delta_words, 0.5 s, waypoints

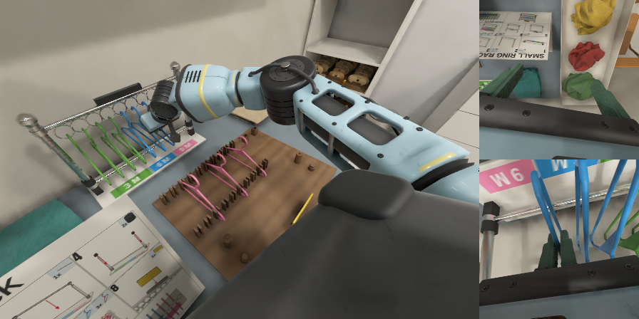R -290 400 524, -50 77 41, -64 0 -77, 7. L -467 77 -198, 0 100 0, -80 0 -61, 110. Base. Head -37 47. Camera 538, 0 73 68, 100 0 0

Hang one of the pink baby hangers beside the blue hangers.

R right 6 up 8 near 5 open 15
